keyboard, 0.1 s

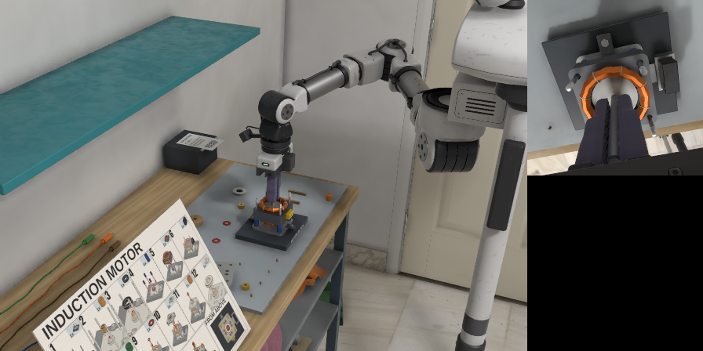R 41 805 1464, 0 100 0, 39 0 92, 8. Base. Camera 1733, 1 46 89, 100 -2 0

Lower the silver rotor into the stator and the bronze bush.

> z15
